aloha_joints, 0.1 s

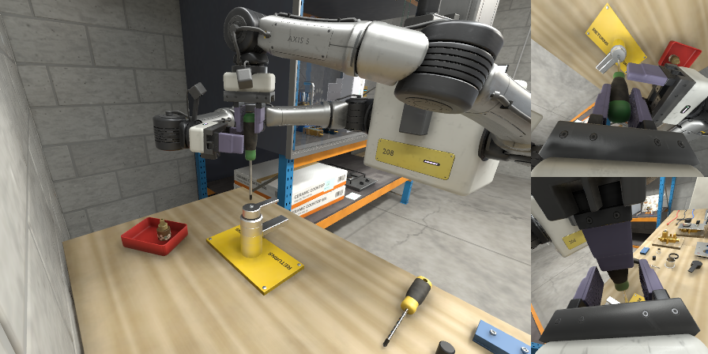R joints 88 32 -88 63 -5 104 89, 547 -140 303, -71 71 -5, 71 71 0, 56. L joints 109 -7 -87 59 107 -100 -67, 536 -126 337, 0 -2 -100, 70 -71 1, 28. Torso joints 324. Base. Camera 804 343 426, -52 -78 -36, -84 55 2
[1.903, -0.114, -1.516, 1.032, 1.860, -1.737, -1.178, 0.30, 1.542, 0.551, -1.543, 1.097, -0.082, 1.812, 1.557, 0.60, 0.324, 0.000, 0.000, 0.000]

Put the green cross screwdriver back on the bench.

[1.913, -0.113, -1.534, 1.032, 1.878, -1.725, -1.178, 0.00, 1.538, 0.569, -1.543, 1.178, -0.085, 1.748, 1.560, 0.60, 0.324, 0.000, 0.000, 0.000]
